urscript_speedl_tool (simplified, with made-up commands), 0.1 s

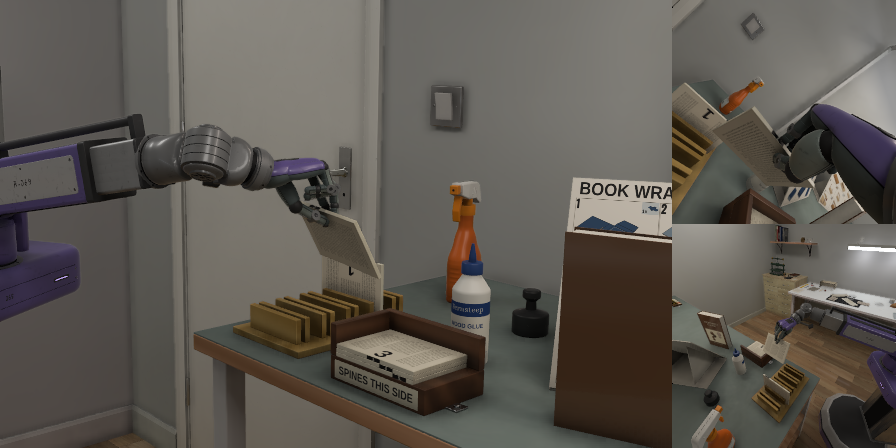R -12 254 1416, 55 82 14, 65 -53 55, 1, tips 15 39 121, 23 56 122, 5 55 122, -8 29 65, -17 31 56. Base. Camera 487, 0 19 98, 100 -1 0

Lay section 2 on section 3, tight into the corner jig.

speedl(in_tool([-0.197, -0.078, 0.036, -0.73, -0.01, 0.24]), a=5)
rq_move(255)
set_thumb([0.000, 0.000, 0.000])
set_index([0.000, 0.000, 0.000])
set_middle([0.000, 0.000, 0.000])
set_ring([0.000, 0.000, 0.000])
set_little([0.000, 0.000, 0.000])
set_base([0.000, 0.000, 0.00])
